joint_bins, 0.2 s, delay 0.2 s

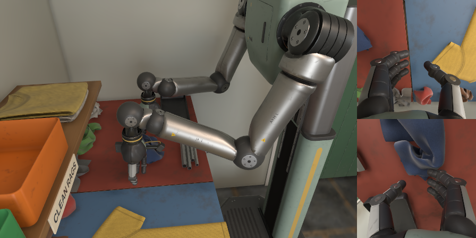R joints 16 4 -28 96 31 -111 3, 508 -117 848, 0 -1 -100, 100 -10 0, 46, tips 0 -33 145, 23 31 147, 0 31 147, -23 31 147. L joints 18 4 -14 97 21 -112 -102, 554 191 890, 5 0 -100, 8 100 0, 32, tips 0 25 144, 23 -24 146, 0 -24 146, -23 -24 146. Torso joints 811. Base. Camera 444 830 1511, -5 -84 -54, -100 7 -3

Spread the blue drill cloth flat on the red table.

127 127 128 125 135 131 140 101 128 128 128 128 129 128 128 130 128 128 128 128 128 128 128 128 128 128 128 65 128 128 128 128 128 128 128 128 128 128 128 128 128 128 128 128
